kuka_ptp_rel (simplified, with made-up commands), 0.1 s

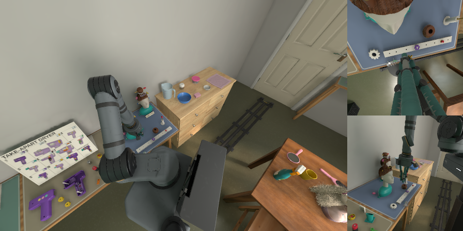R joints -26 78 48 130 42 -8 -96, 375 -194 171, 1 -14 -99, 10 -99 14, 17. Torso joints 912. Base. Camera -32 101 979, 24 -57 -79, -92 -39 0

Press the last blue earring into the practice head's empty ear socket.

PTP_REL {A1 4.49, A2 -11.45, A3 -1.72, A4 1.24, A5 14.66, A6 -0.76, A7 -1.88}
GRIP(14.4)
SET_torso({t1 -3.8})
